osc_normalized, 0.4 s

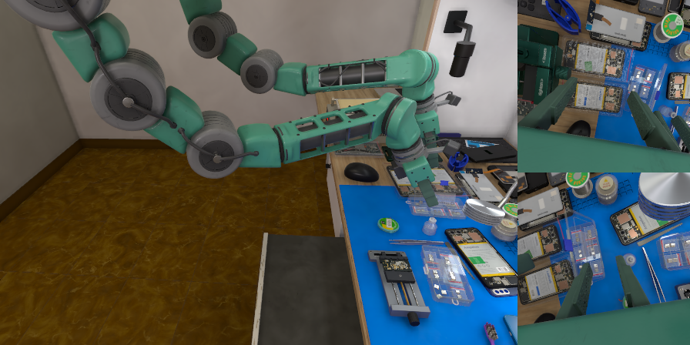R 616 -1 67, 51 1 -86, 2 -100 0, 40. L 638 147 104, 35 3 -94, 3 -100 -2, 88. Base. Camera 336 -658 552, -17 81 -55, 98 18 -4

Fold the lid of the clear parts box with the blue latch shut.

[-0.004, 0.139, -0.111, 0.000, 0.000, 0.000, 0.23, 0.032, -0.010, -0.080, 0.000, 0.000, 0.000, -0.69, 0.000, 0.000, 0.000]
